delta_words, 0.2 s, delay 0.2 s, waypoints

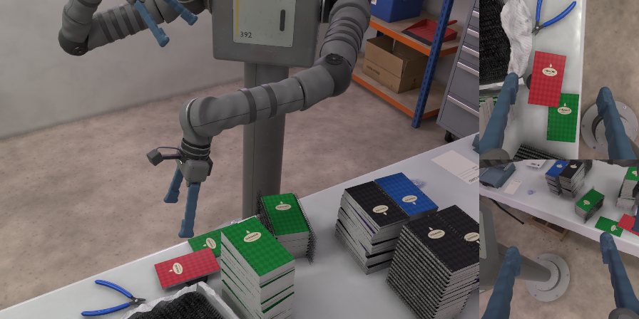R -156 486 1212, 67 68 -29, -45 6 -89, 124. L -137 780 828, -25 95 -19, -36 9 93, 124. Camera 934, 0 60 80, 100 -1 0

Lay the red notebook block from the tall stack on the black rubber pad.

L left 1 up 2 away 2 tipaway 0 open 1
